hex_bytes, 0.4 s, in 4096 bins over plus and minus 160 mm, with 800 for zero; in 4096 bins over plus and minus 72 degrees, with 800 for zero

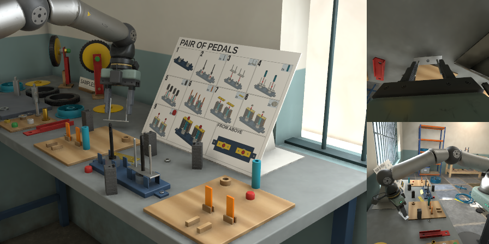R -200 383 1331, -8 95 -30, 97 0 -26, 58. Camera 1196, 0 30 95, 100 1 0

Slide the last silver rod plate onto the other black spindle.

3C69476C18378738DA8FC
